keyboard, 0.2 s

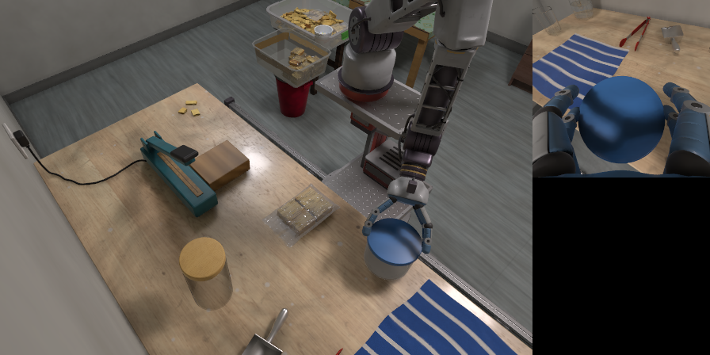R 286 797 478, -29 58 -76, -93 1 36, 119, tips 18 -68 147, 18 67 147, -18 69 146, -18 -70 146. Camera 910, -2 76 65, 100 3 0

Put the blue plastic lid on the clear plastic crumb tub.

> z7 thumb 0 -6 -3 index 0 7 -3 middle 0 12 2 ring 0 -13 2
